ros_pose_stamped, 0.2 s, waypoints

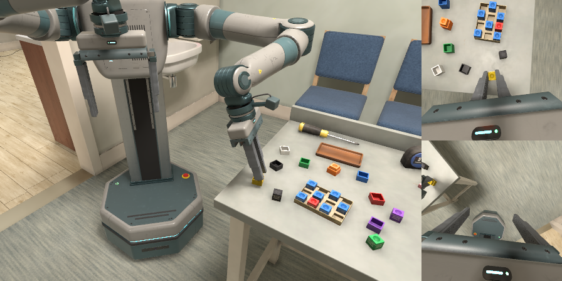R 602 29 228, 0 0 -100, 0 -100 0, 128. L 659 355 35, 19 29 -94, 84 -55 0, 21. Camera 1201 121 498, -83 15 -53, 18 98 0
right_pose: {position: {x: 0.6020, y: 0.0286, z: 0.2279}, orientation: {x: 1.000, y: 0.000, z: -0.001, w: 0.001}}
right_gripper: {position: 0.1280}
left_pose: {position: {x: 0.6588, y: 0.3553, z: 0.0350}, orientation: {x: -0.866, y: -0.469, z: -0.154, w: 0.083}}
left_gripper: {position: 0.0209}

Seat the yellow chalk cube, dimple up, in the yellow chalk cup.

right_pose: {position: {x: 0.6020, y: 0.0288, z: 0.2279}, orientation: {x: 1.000, y: 0.000, z: -0.001, w: 0.001}}
left_pose: {position: {x: 0.6587, y: 0.3554, z: 0.0346}, orientation: {x: -0.866, y: -0.469, z: -0.154, w: 0.083}}
left_gripper: {position: 0.0359}
